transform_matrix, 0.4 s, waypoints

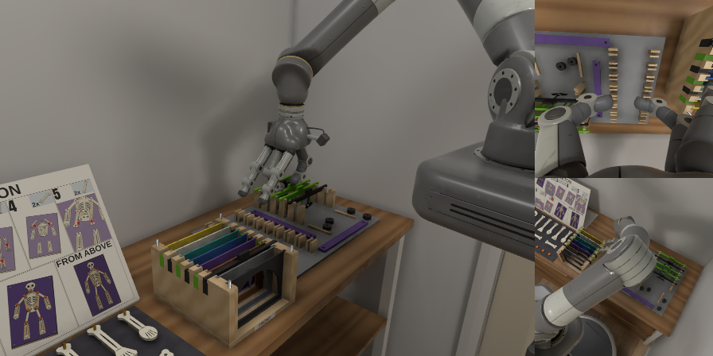R 543 50 176, 0 0 -100, -15 99 0, 31, tips 0 -29 158, 30 125 157, 0 26 160, -30 125 156. Base. Camera -159 740 559, 70 -62 -35, -65 -76 4
matrix: -0.989 -0.150 0.002 0.543 -0.150 0.989 0.001 0.050 -0.002 0.001 -1.000 0.176; gripper: 0.031; thumb: 0.000 -0.029 0.158; index: 0.030 0.125 0.157; middle: 0.000 0.026 0.160; ring: -0.030 0.125 0.156
base: 0.000 0.000 0.000

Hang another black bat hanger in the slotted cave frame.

matrix: -0.987 -0.159 -0.001 0.621 -0.159 0.987 -0.007 -0.092 0.002 -0.007 -1.000 0.176; gripper: 0.032; thumb: 0.000 -0.028 0.158; middle: 0.000 0.027 0.161; ring: -0.030 0.125 0.157
